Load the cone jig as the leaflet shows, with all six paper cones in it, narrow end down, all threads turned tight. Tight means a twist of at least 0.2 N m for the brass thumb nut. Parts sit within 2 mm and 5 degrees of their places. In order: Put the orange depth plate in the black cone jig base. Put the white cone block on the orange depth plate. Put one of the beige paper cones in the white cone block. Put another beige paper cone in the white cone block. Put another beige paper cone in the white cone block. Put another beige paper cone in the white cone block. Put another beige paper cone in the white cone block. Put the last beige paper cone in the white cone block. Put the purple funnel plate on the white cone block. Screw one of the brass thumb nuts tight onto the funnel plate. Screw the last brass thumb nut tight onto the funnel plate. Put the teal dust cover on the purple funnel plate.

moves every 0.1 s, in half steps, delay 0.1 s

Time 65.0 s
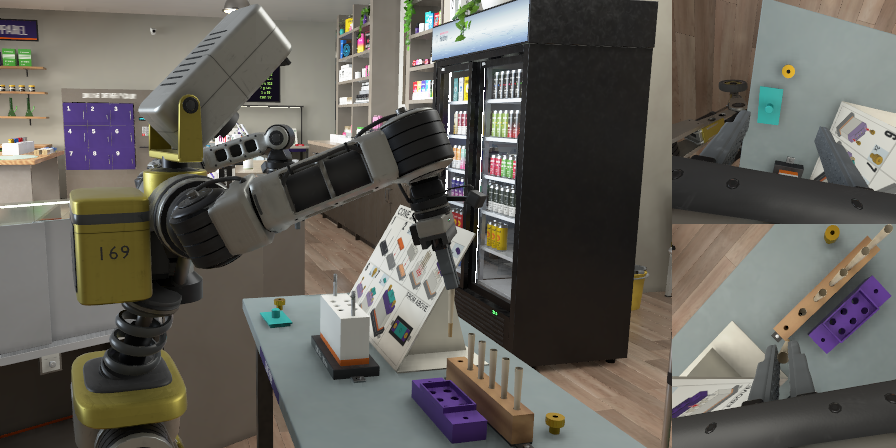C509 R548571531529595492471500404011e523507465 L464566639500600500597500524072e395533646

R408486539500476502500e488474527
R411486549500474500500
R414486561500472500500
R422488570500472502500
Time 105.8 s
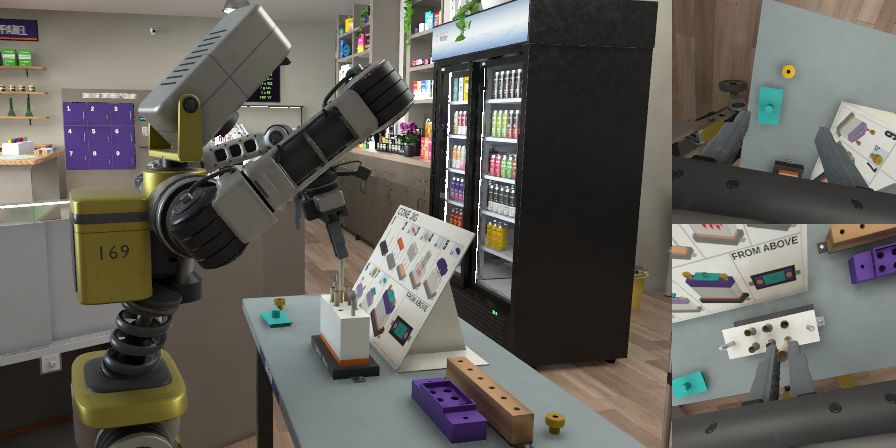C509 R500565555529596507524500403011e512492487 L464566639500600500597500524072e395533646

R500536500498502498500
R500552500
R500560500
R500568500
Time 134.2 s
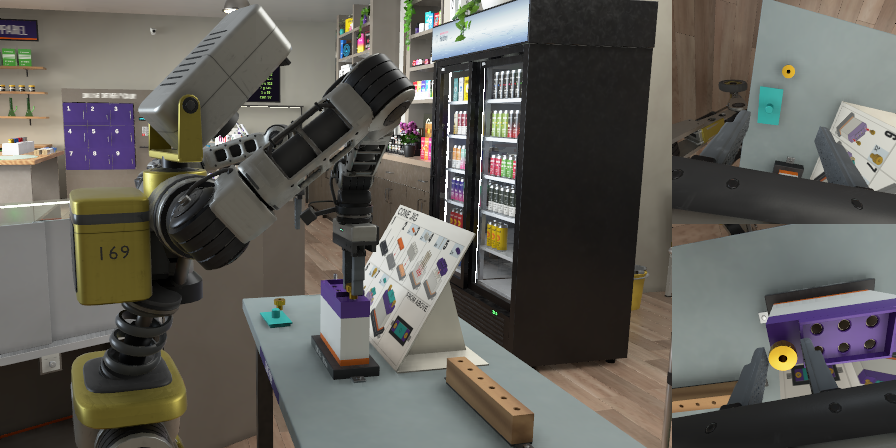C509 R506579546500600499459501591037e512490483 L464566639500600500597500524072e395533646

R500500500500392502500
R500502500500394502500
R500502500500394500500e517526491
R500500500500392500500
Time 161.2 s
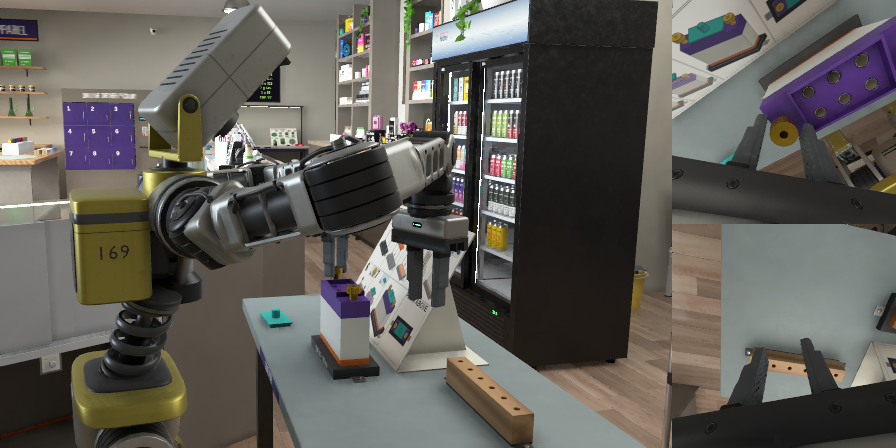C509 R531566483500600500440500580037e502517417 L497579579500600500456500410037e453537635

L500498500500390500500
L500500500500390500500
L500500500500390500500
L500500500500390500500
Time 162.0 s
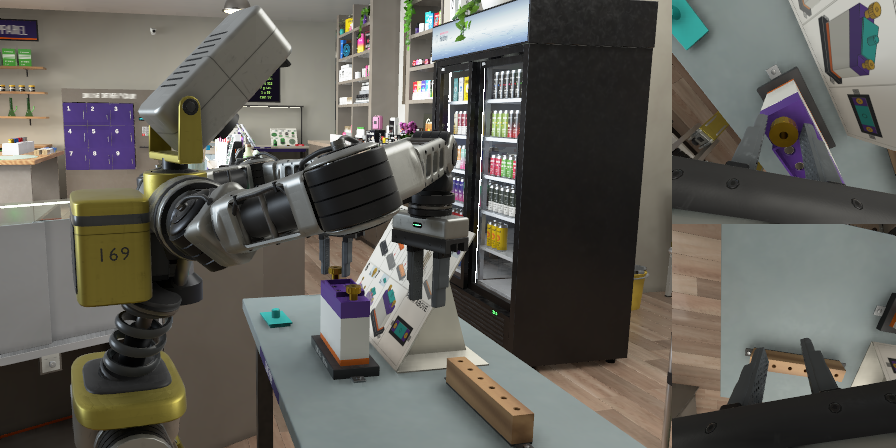C509 R531566483500600500440500580037e502517417 L497579579500600500593500463037e452534635

L500502502500390502500
L500500500500390502500
L500500500500390500500
L500500500500390500500
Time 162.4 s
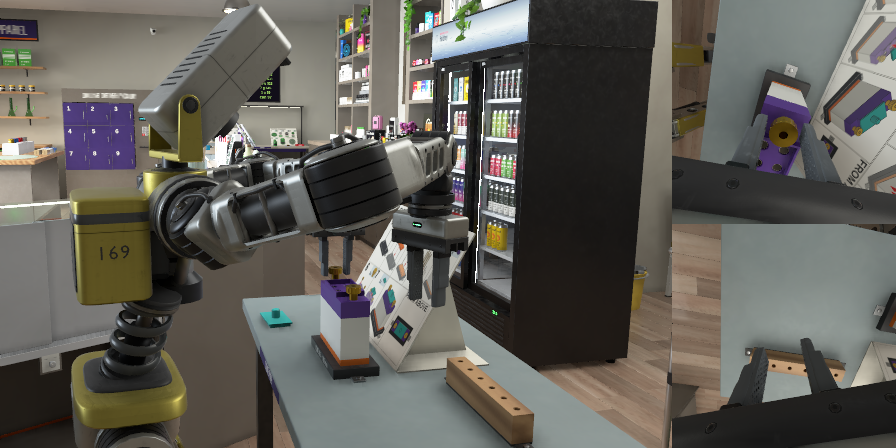C509 R531566483500600500440500580037e502516417 L497579579499600500590501543037e452533635

L500500500500390500500e500488498
L500500500500390500500
L500498500500390500500
L500498500500390500500
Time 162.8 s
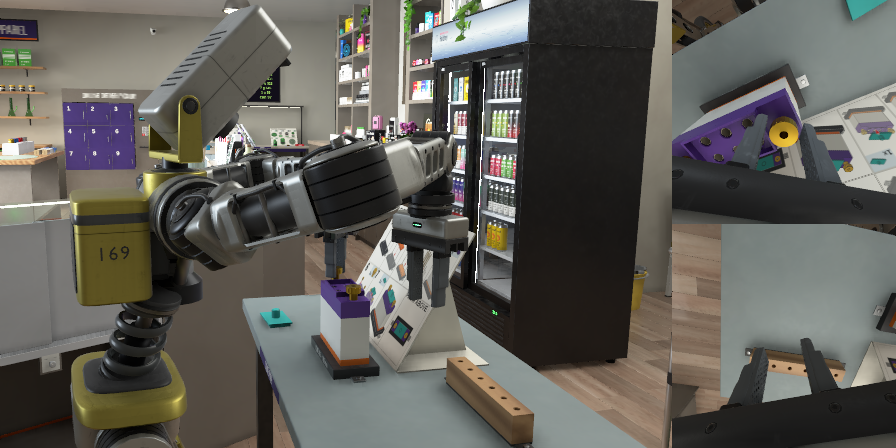C509 R531566483500600500440500580037e502517417 L497579579500600500530500595037e452532635

L500500500500390500500
L500500500500390500500
L500500500500390500500e498486500
L500500500500390500500
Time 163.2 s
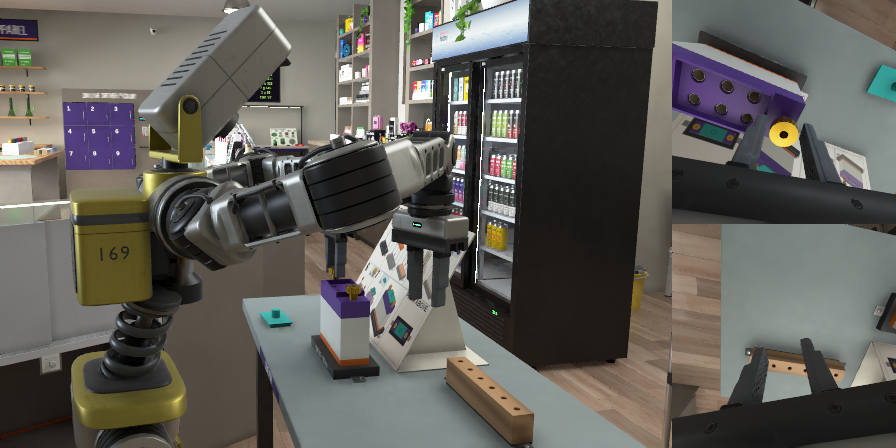C509 R531566483500600500440500580037e502516417 L497579579500600500451500587037e452531635

L500500500500390500500
L500500500500390500500
L500500500500388500500
L500500500500390500500
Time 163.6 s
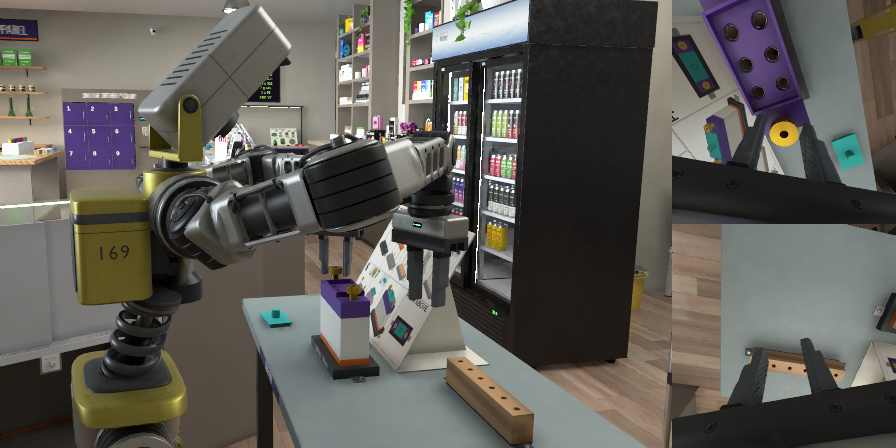C509 R531566483500600500440500580037e502516417 L497579580500600500403500523037e451529635

L500500500500398500500e498488500
L500500500500436500500
L500500500500484500482
L500500500500542500500
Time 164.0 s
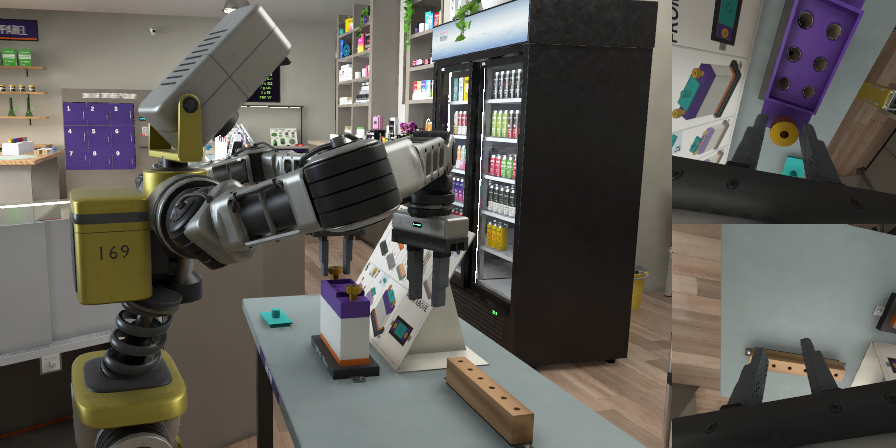C509 R531566483500600500440500580037e502516417 L497579579499600500406500465037e451527635

L500500500500586500500
L500500500500606500500
L500500500500612500500
L500500500500612500500e500502500
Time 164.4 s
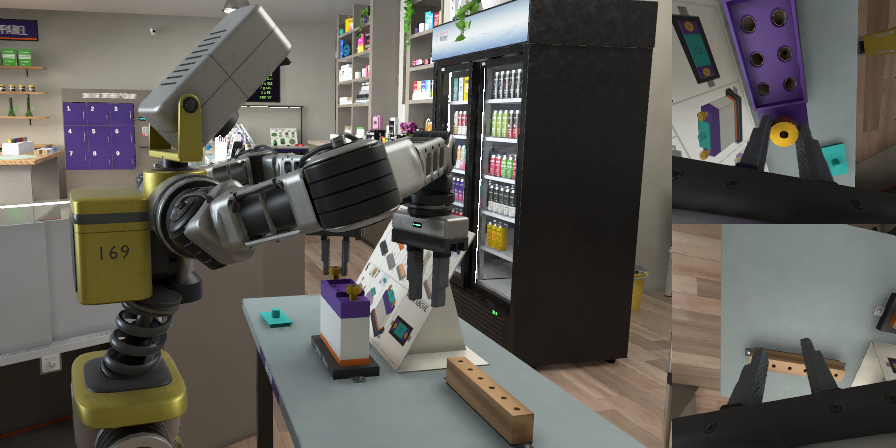C509 R531566483500600500440500580037e502516417 L497579579500600500404500526027e452529635

L500500500500610500500
L500500500500610500500
L500500500500612500500
L500500500500612500500
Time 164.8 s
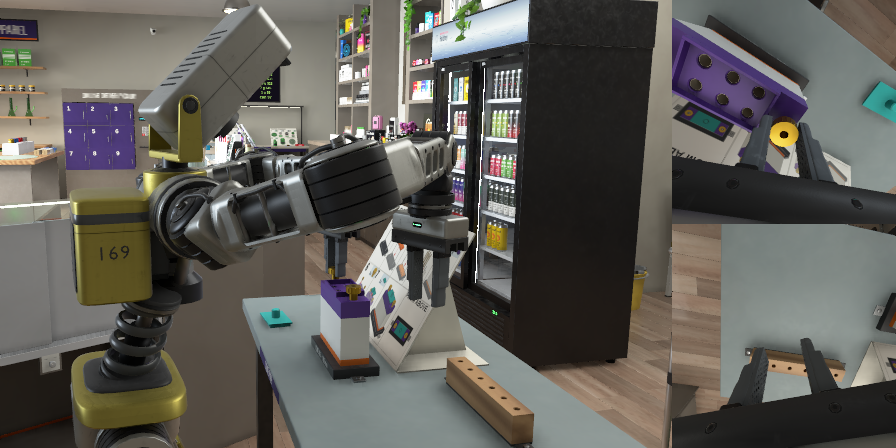C509 R531566483500600500440500580037e502516417 L497579579500600500454500589027e452530635

L500500500500610500500e500502500
L500500500500610500500
L500500500500610500500
L500498500500610502500
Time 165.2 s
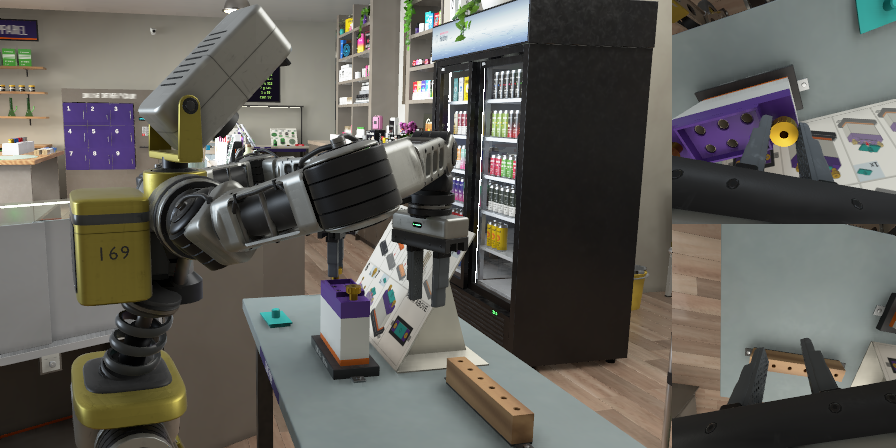C509 R531566483500600500440500580037e502516417 L497579579500600500534500594027e452532635

L500498500500610502500e502500498
L500498500500612500500
L500498500500612500500
L500498500500610500500
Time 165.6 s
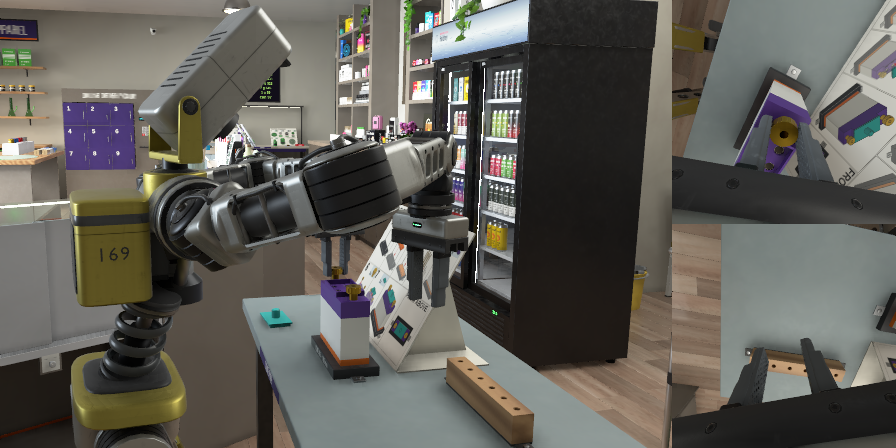C509 R531566483500600500440500580037e502517417 L497579579500600500592500538027e452533635

L500498500500610500500
L500498500500610500500e500498500
L500498500500610500500
L500498500500612500500
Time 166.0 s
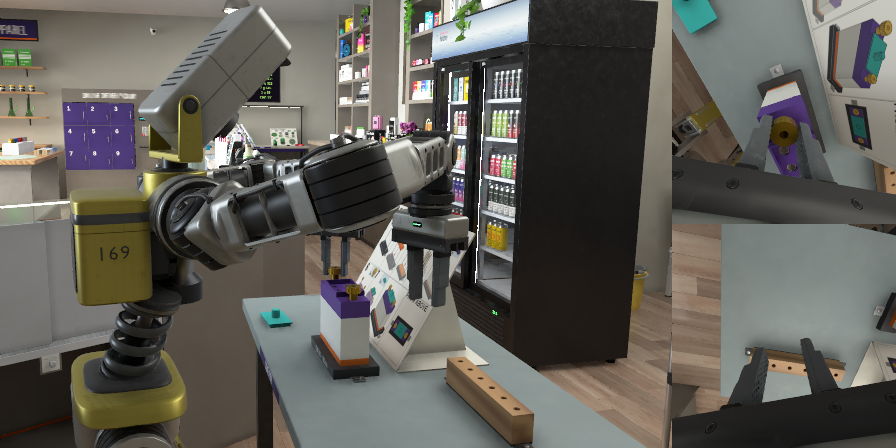C509 R531566483500600500440500580037e502516417 L497579579500600500591500458027e452534635

L500498500500612500500
L500498500500610500500
L500498500500610502500
L500498500500610502500e502498498
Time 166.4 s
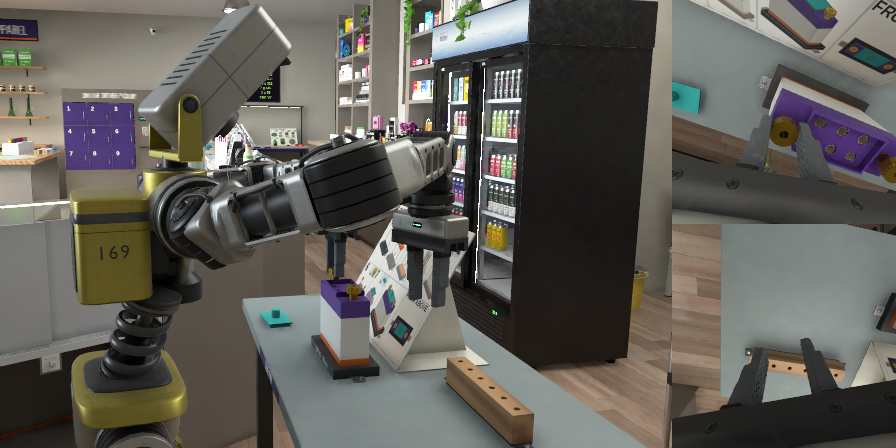C509 R531566483500600500440500580037e502516417 L497579579500600500531500405027e452536635

L500498500500610500500
L500498500500612500500
L500498500500604500500
L500498500500564500500
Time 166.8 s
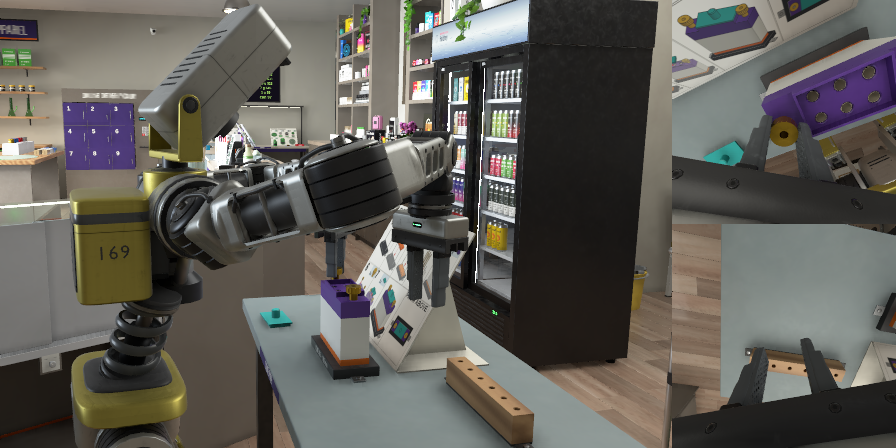C509 R531566483500600500440500580037e502516417 L497580579499600500452500413027e453537635

L500498500500524500500
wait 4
L500496500
hold
hold
L500496500500454500510e498492502
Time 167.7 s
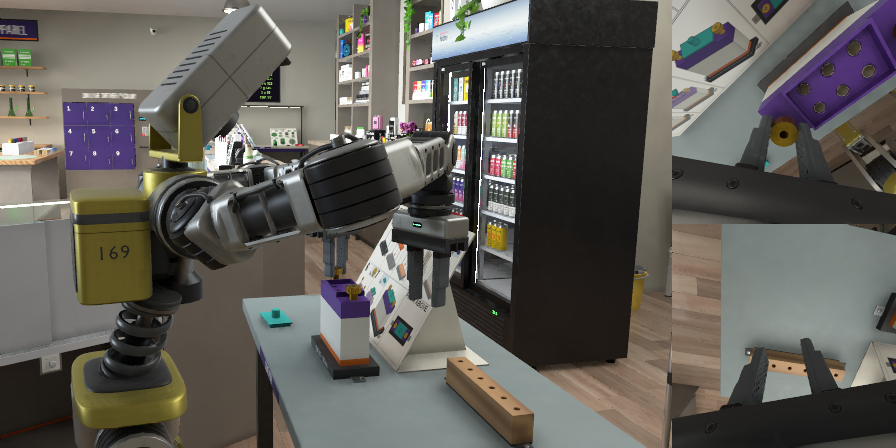C509 R531566483500600500440500580037e502516417 L497580579500600500436500423027e453537635

L500496500500408500500
L498498500500390500500
L498502500500390500500
Re498500500 L500502500500390500500e498492500
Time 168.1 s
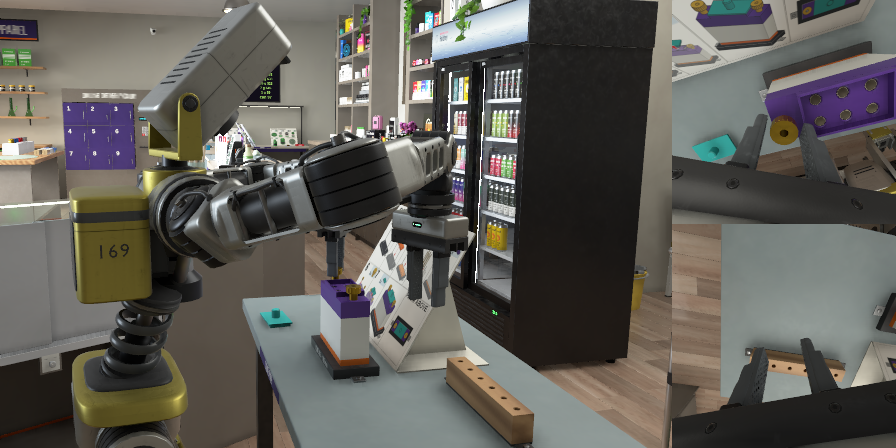C509 R531566483500600500440500580037e502516417 L497579579500600500484500401037e452536635

L500500500500390500500
L500498500500390500500
L500500500500390500500
L500502500500390500500e498492502
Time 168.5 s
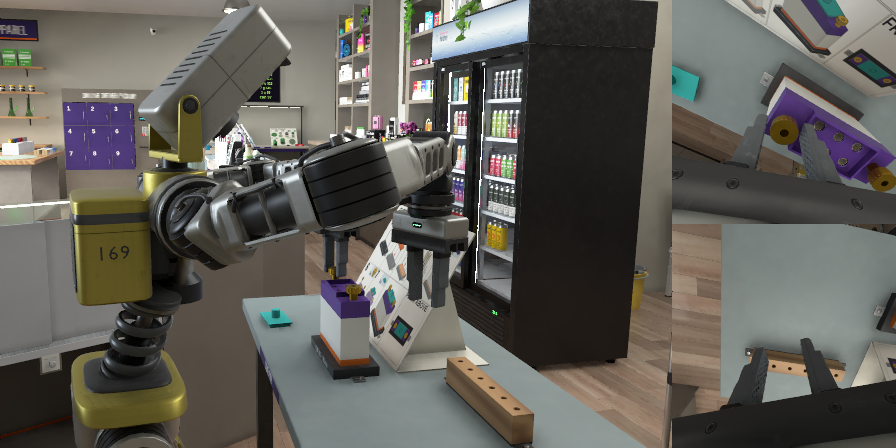C509 R531566483500600500440500580037e502516417 L497579579500600500561500421037e452535635

Re502508498 L500502500500390500500
L500500500500390500500
L500500500500390500500e498494502
L500498500500390500500
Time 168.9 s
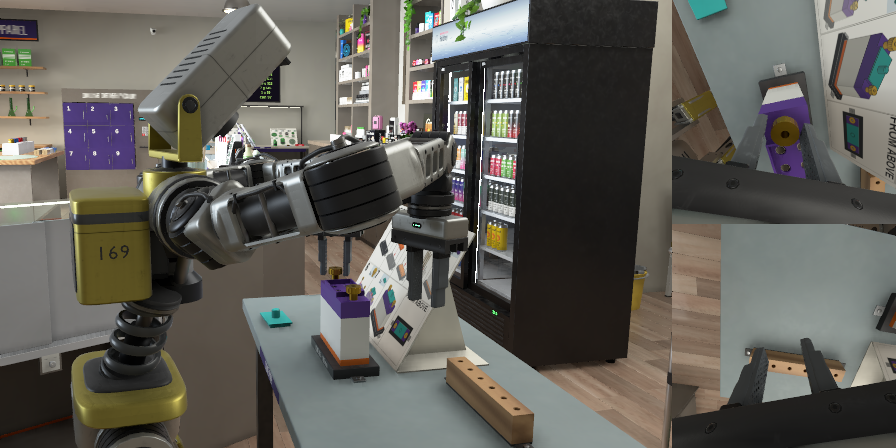C509 R531566483500600500440500580037e502517417 L497579579500600500600500491037e452534635

L500500500500390500500
L500502500500390502500
L500500500500390500500e498488500
L500500500500390500500
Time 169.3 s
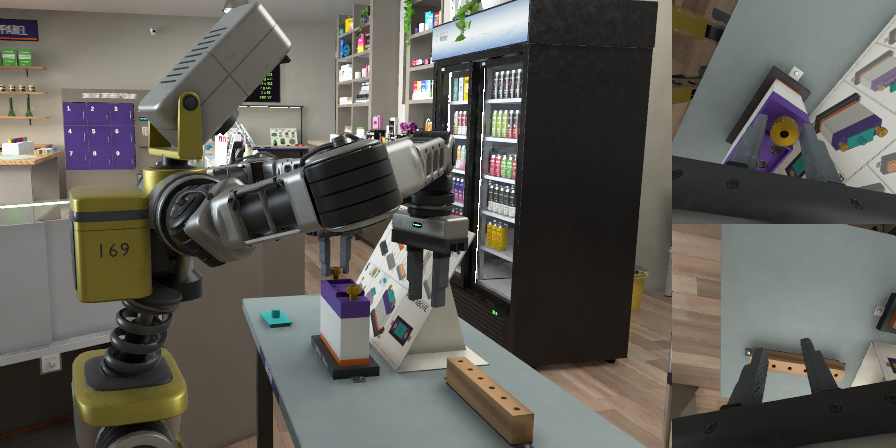C509 R531566483500600500440500580037e502516417 L497579579500600500574500567037e452533635

L500498500500390500500
L500500500500390500500
L500502500500390500500
L500500500500390500500e498488500
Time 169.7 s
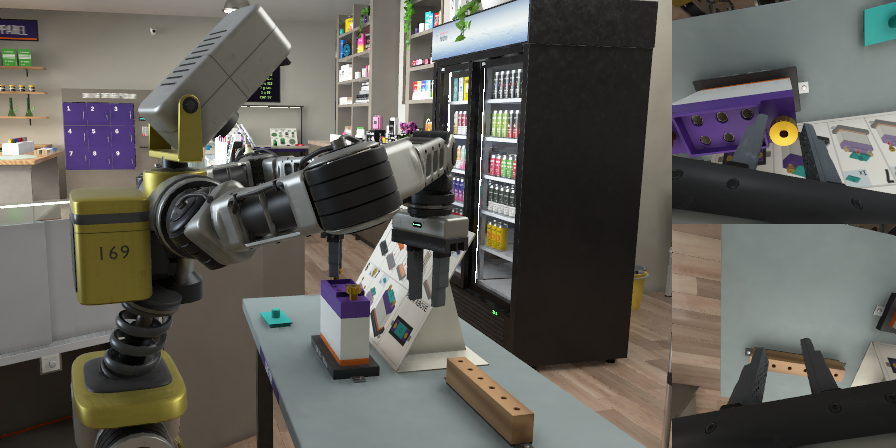C509 R531566483500600500440500580037e502517417 L497579579500600500502500600037e452531635

L500500500500390500500
L500500500500390500500
L500500500500390500500
L500500500500390500500
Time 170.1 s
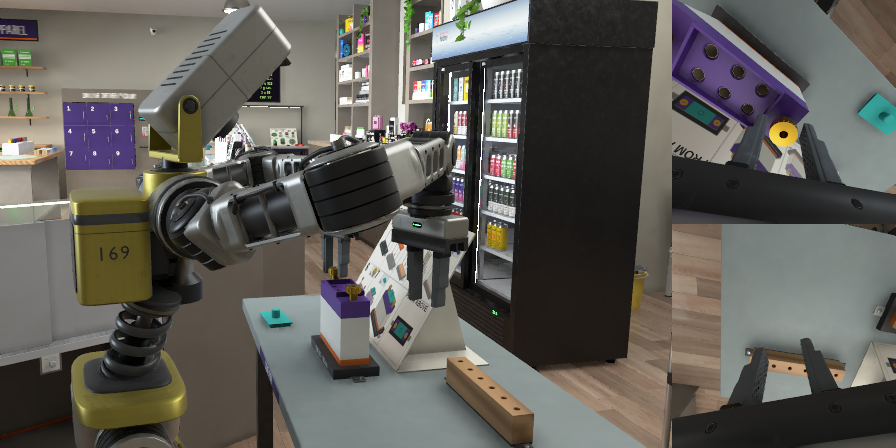C509 R531566483500600500440500580037e502517417 L497579579499600500428499569037e452530635

L500500500500390500500e498488500
L500500500500388500500
L500500500500396498500
L500500500500436498500
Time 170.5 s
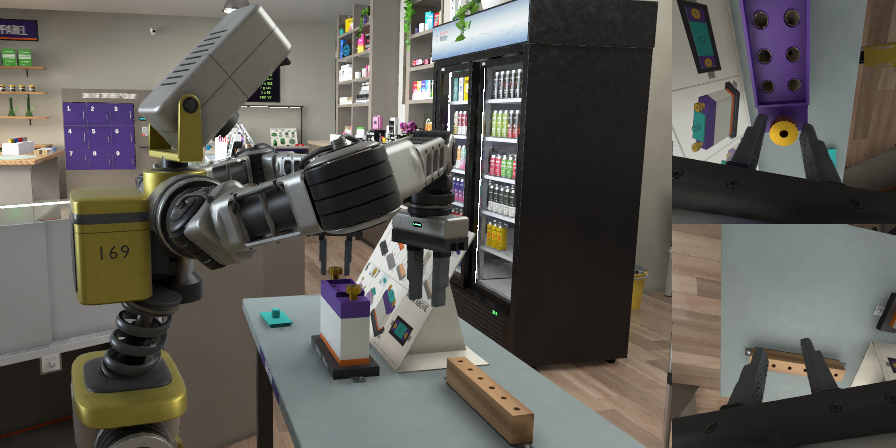C509 R531566483500600500440500580037e502517417 L497579579499600500400499494037e451528635

L500498500500484500482
L500500500500542500500
L500500500500588500500
L500500500500608500500e500502500
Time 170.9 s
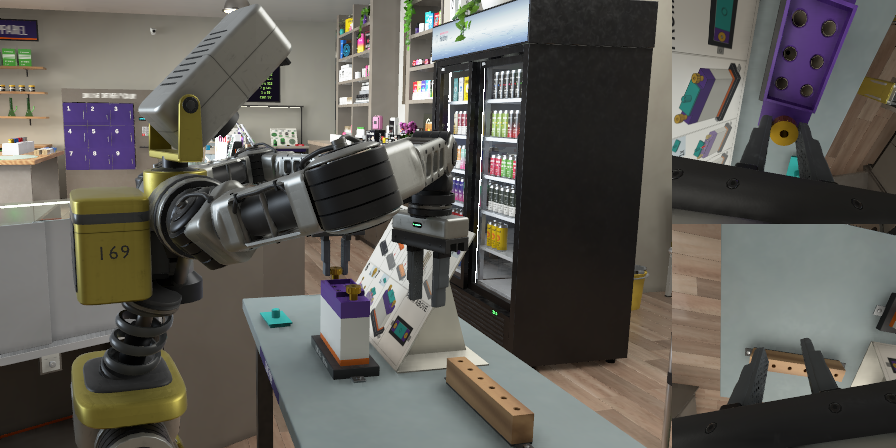C509 R531566483500600500440500580037e502517417 L497579580500600500402500479027e451528635

L500500500500610500500
L498500500500610500490
L498500500500610500500
L498500500500610502500
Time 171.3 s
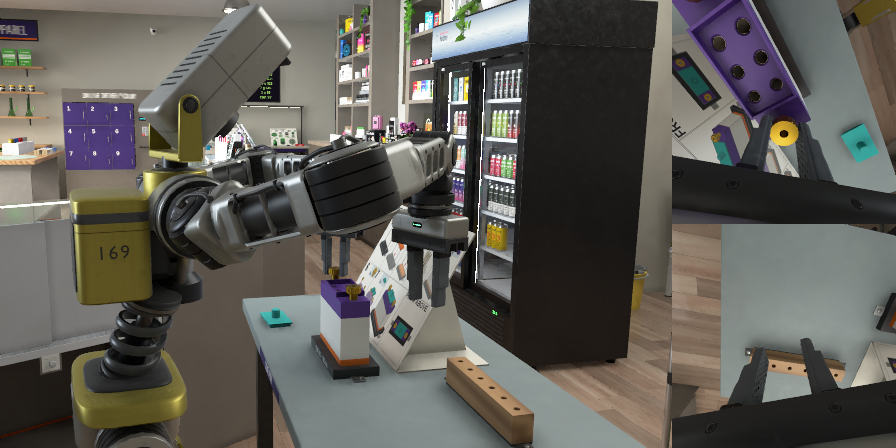C509 R531566483500600500440500580037e502517417 L497579580500600500417500556027e451529635

L498500500500610500500
L498500500500610500500e500502500
L498500500500612500500
L498500500500612500500
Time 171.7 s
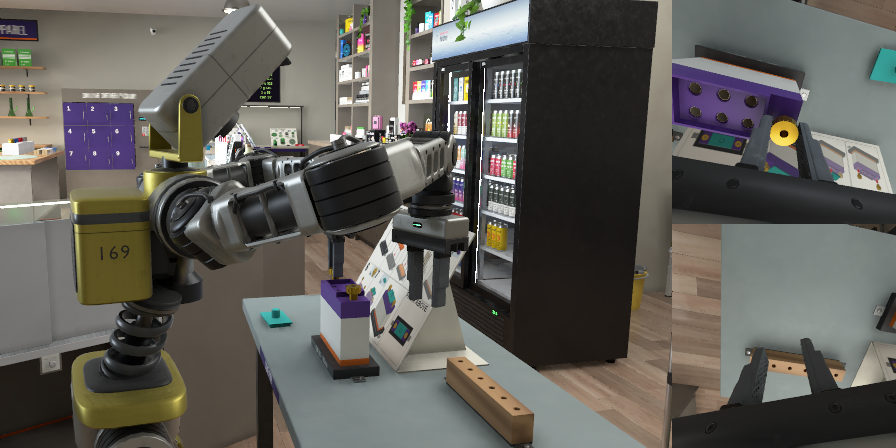C509 R531566483500600500440500580037e502517417 L497579579500600500485500599027e452531635

L498498500500610500500
L498498500500610500500
L498498500502610500500e504500496
L498498500502610500500
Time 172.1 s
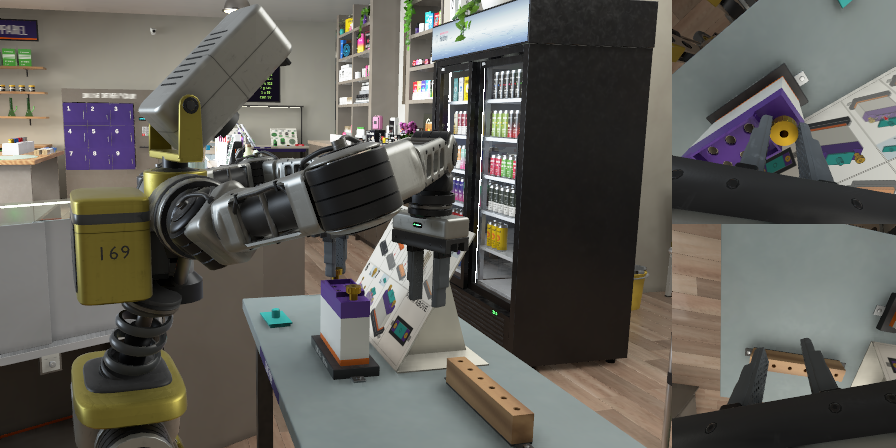C509 R531566483500600500440500580037e502517417 L497579579500600500562500578027e452533635

L498498500500610500500
L498498500500610500500
L500498500500610500500e502500498
L500498500500610500500
